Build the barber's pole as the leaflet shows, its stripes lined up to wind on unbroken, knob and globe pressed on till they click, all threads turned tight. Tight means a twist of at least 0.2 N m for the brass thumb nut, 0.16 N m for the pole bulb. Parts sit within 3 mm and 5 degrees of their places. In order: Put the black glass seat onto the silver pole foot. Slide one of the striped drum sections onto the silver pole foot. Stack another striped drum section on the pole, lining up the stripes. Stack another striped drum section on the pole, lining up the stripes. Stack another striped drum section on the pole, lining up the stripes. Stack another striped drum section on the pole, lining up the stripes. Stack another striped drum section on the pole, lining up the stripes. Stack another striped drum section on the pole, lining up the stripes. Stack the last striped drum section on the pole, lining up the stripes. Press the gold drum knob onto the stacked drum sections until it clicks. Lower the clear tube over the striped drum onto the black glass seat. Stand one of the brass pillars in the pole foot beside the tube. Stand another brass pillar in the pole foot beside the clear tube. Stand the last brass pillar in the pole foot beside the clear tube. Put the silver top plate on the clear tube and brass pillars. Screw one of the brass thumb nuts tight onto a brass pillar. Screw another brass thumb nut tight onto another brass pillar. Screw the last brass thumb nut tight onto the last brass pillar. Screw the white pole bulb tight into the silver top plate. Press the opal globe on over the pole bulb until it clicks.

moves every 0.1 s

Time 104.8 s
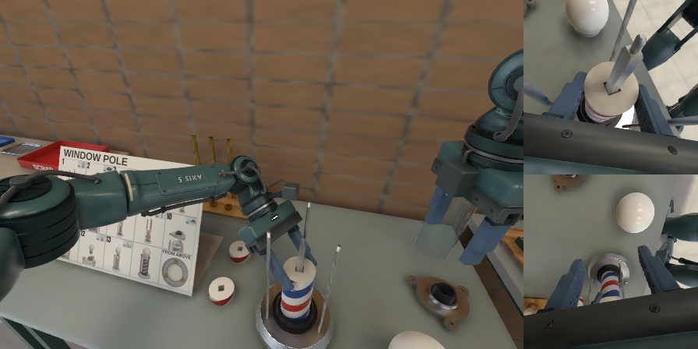C532 R568568314500600500505500400064e605486255 L520601323552566446428500431057e436549303 E492532

hold
L500500500
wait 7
L500500500500500500510
L500500500500500500507
hold
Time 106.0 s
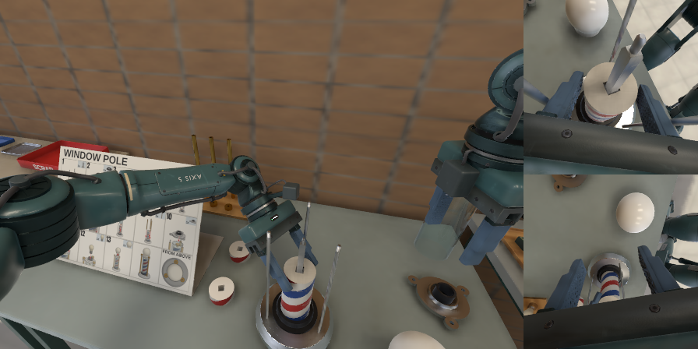C532 R568568314500600500505500400064e605486255 L519601322552566446428500431064e436549303 E492532

hold
L498498502
L491490509
L484481516
L481477519
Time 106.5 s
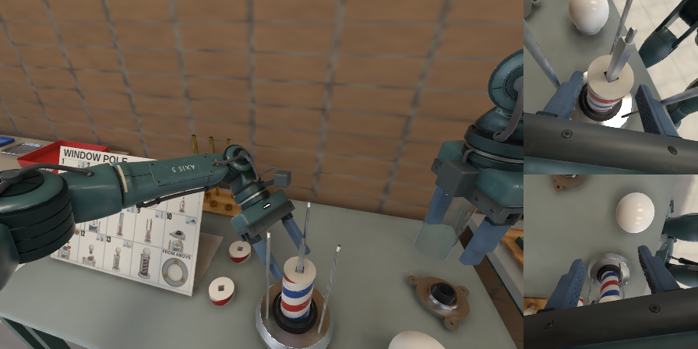C532 R568568314500600500505500400064e605486255 L515596327552566446428500431064e435547303 E492532

L481476520
L481475520
L483477518
L490487511
L496496503
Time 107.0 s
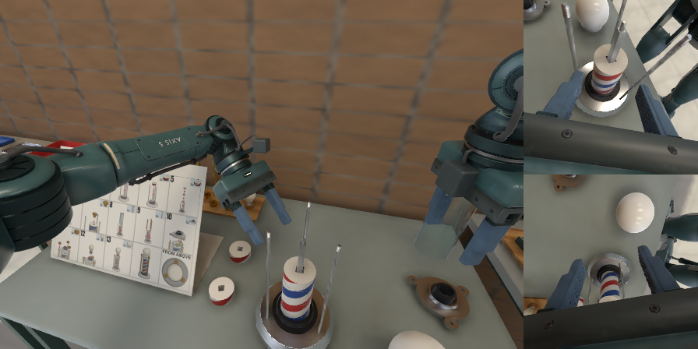C532 R568568314500600500505500400064e605486255 L507586335552566446428500431064e436543303 E492532

L500500500
hold
hold
L491502500504497507514
L481504501508494515500
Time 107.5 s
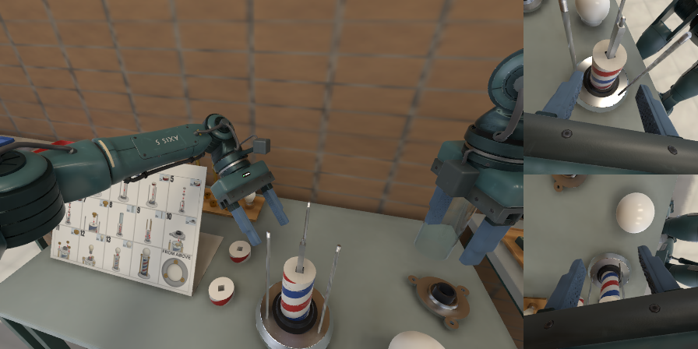C532 R568568314500600500505500400064e605486255 L505586335549571450430498429070e434541303 E492532

L471509502512490522500
L466518503515488527500
L465535503516487526500
L467551503516487523500
L467560503516487522500
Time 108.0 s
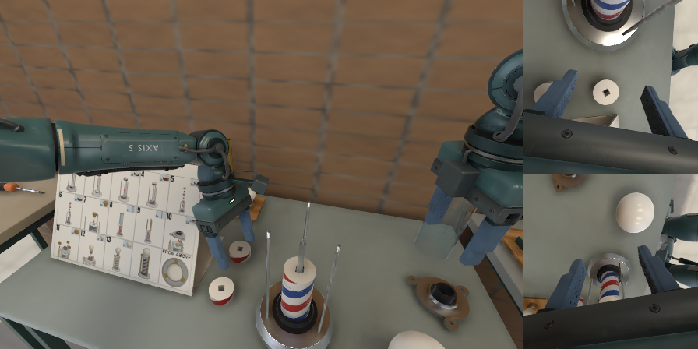C532 R568568314500600500505500400064e605486255 L488604337519596481451493413078e424528299 E492532

L469557503516488520500
L476544502514491515500
L484530502510493510500
L492515501505496505500
hold
